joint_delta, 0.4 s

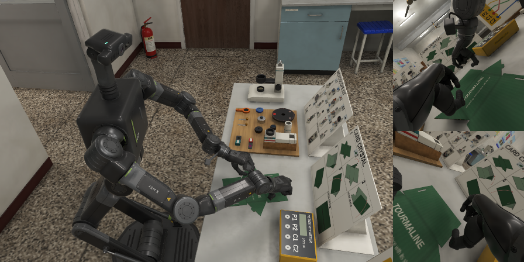R joints 48 13 -48 58 44 -41 -4, 636 -51 31, 14 11 -98, 83 53 18, 29, tips 16 16 107, 16 77 108, 6 43 74, -10 40 66, -21 39 60. L joints 40 33 -75 100 -19 -42 75, 510 33 55, 47 -20 -86, -79 35 -51, 0, tips 18 -35 106, 19 -55 108, 6 -43 74, -10 -41 66, -21 -39 60. Torso joints 314. Base. Camera 429 -951 1119, -10 77 -63, 99 6 -9

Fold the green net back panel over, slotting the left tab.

R611361481222487441505499t500501500i500500500m500500500r500500500l500500500 L337400659347011667774500t500495500i500503500m500500500r500500500l501500500 B500500500
